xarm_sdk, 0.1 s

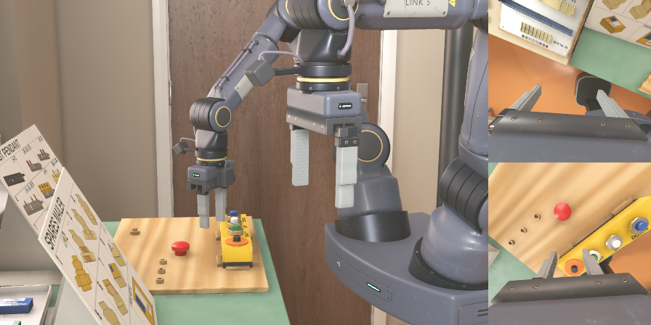R 391 -245 103, 0 0 -100, -80 -60 0, 50. L 449 369 317, 0 0 -100, 0 -100 0, 110. Base. Camera 841 1131 523, -35 -92 -20, -93 36 0
right.set_servo_cartesian([391.4, -244.7, 103.2, -180.0, 0.1, -53.0])
right.set_gripper_position(384)
left.set_servo_cartesian([449.5, 368.9, 317.4, 179.9, 0.1, 0.0])
left.set_gripper_position(850)
base.move(0.0, 0.0, 0.0)

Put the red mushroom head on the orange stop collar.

right.set_servo_cartesian([408.0, -261.8, 102.6, -180.0, 0.1, -29.0])
left.set_servo_cartesian([449.4, 368.9, 317.4, 179.9, 0.2, 0.0])
base.move(-0.2, -0.1, 0.0)
